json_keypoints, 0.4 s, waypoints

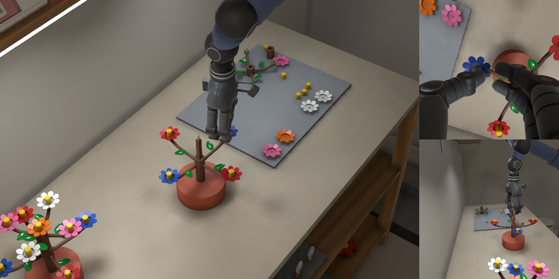R 755 -10 175, 0 -2 -100, -5 100 -2, 12, tips 0 -17 175, 15 18 178, -15 17 178. Base. Camera 306 1153 1390, 27 -65 -71, -93 -36 -3
{"arm": {"points": [755.3, -7.5, 294.6, 756.0, -26.2, 175.0, 754.4, 5.4, 174.3], "thumb": [0.0, -16.8, 175.0], "index": [15.2, 17.6, 178.3], "middle": [-15.2, 17.2, 178.2]}, "base": [0.0, 0.0, 0.000]}

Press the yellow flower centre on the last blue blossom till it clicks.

{"arm": {"points": [755.3, -12.5, 299.5, 756.0, -34.2, 179.7, 753.7, 7.7, 179.4], "thumb": [0.0, -27.1, 178.8], "index": [15.2, 22.6, 178.3], "middle": [-15.2, 22.2, 178.2]}}
